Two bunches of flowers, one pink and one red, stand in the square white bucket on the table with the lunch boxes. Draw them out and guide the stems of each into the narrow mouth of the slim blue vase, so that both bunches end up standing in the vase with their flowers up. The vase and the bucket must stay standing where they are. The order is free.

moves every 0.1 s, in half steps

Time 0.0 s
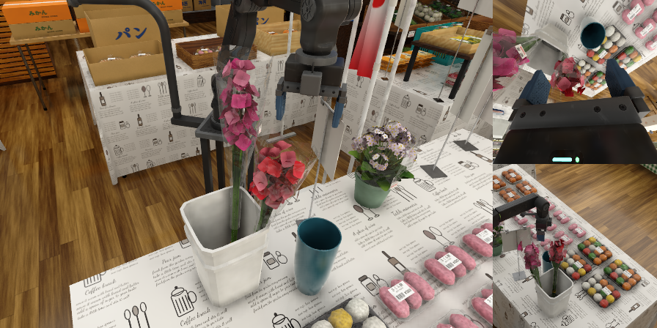C536 R529570382500600500596500472094

R500500500500500500492
R492496498498498501500
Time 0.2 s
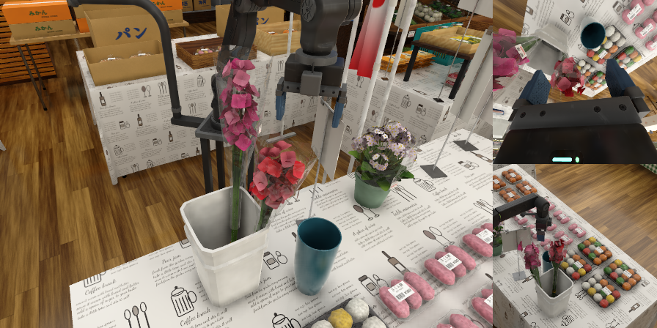C536 R529570382500600500596500472094

R477488493494496501500
R452476487486490504500
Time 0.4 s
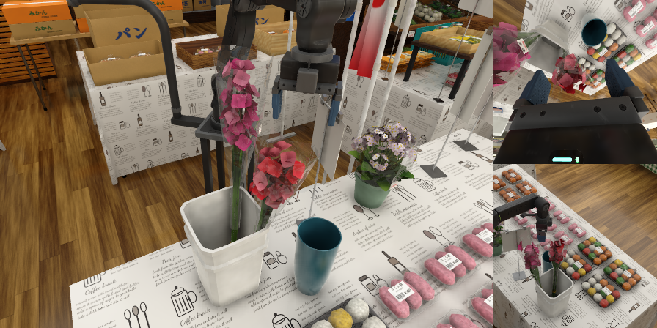C536 R526568381499600497597500474088

R429464482481486507500
R412458483477482509500
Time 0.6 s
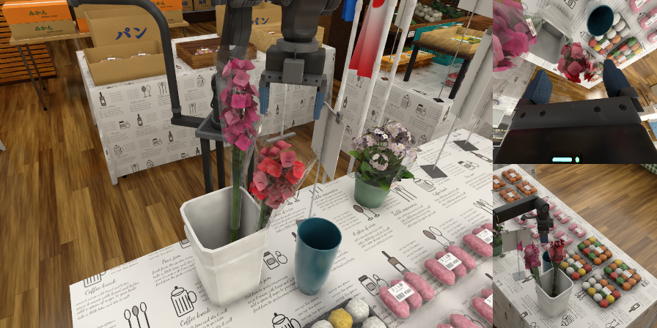C536 R518564379497599489598501480086

R400456486475482508500
R395458493473482509500
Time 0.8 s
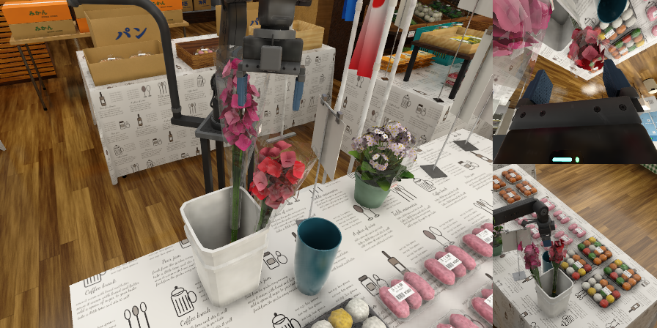C536 R507559378495598480599502486086

R395460500471482510500
R396466507470484511500
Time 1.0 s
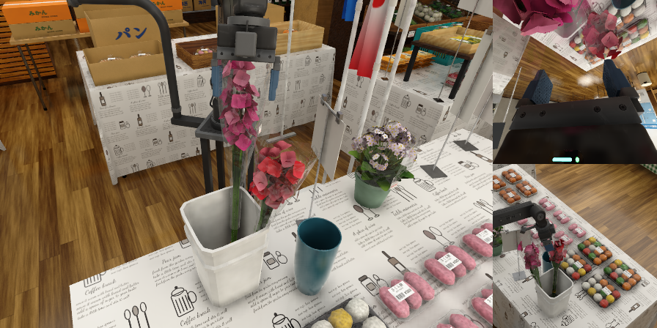C536 R496555378493595469600504492086

R396470509468484510500
R401478511467486511500
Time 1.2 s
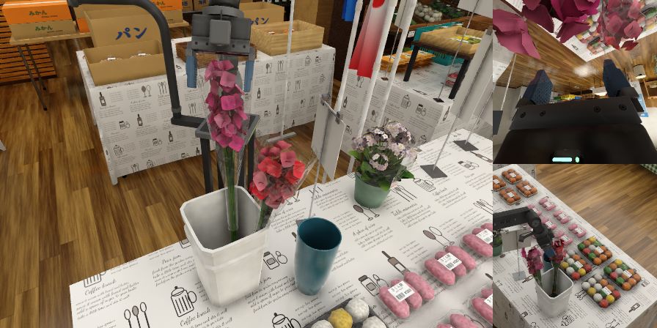C536 R485552379492590458600507497086

R408488511465488512500
R421504508465490512500
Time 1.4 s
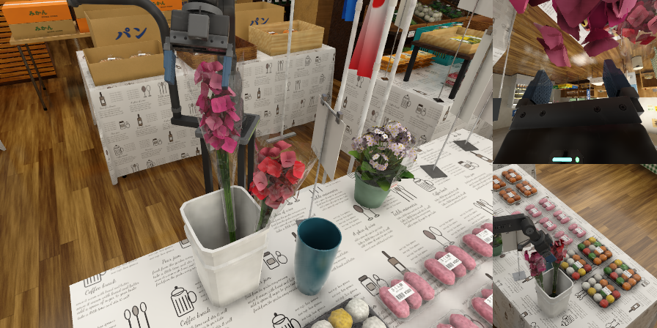C536 R476552380491584446599511501086

R436520506465492512500
R451532504465492512500
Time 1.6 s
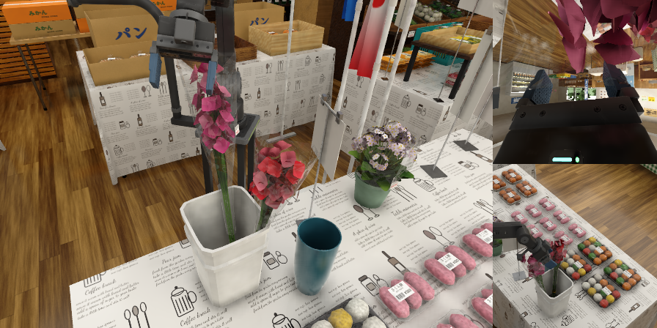C536 R470554381490575435599515502087

R464540503465494512500
R474560504468494512500
